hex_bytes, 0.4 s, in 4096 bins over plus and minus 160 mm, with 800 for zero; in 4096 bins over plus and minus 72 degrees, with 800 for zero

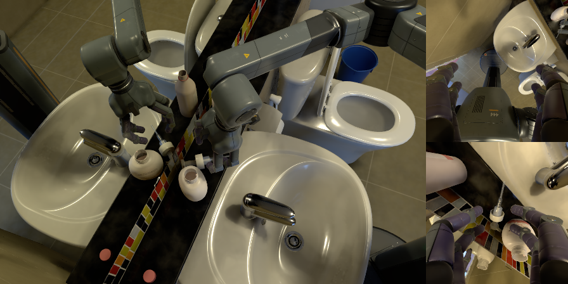R -34 761 391, -23 97 10, 38 18 -91, 55, tips 22 -37 176, 22 37 176, -22 37 176, -22 -37 176. L 300 333 7, 0 100 0, -37 0 93, 151, tips 22 88 176, 22 -88 176, -22 -88 176, -22 88 176. Camera 856, -4 88 48, 100 4 0

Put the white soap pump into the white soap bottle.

80A7FE9327E57FA82EA348008008008008008008008008008008008008007FF800800800800000800800800800800800800800800800800800
